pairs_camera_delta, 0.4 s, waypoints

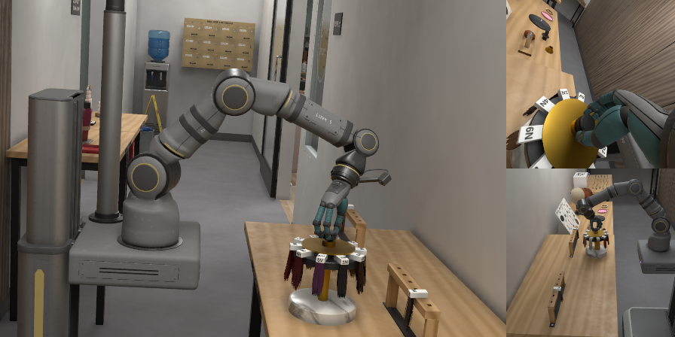R 169 141 1479, -8 98 19, -66 9 -75, 28, tips 12 19 104, 20 58 105, 3 61 105. Base. Camera 594, 8 -98 -19

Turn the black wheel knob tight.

position x=+0 y=-10 z=-2 rotation rx=+0.2 ry=+0.1 rz=+0.1 grip=+36 thumb thumb_x=+1 thumb_y=-20 thumb_z=+0 index index_x=-2 index_y=+20 index_z=+0 middle middle_x=+0 middle_y=+20 middle_z=+0 | base forward=+0 left=+0 turn_left=+0.0
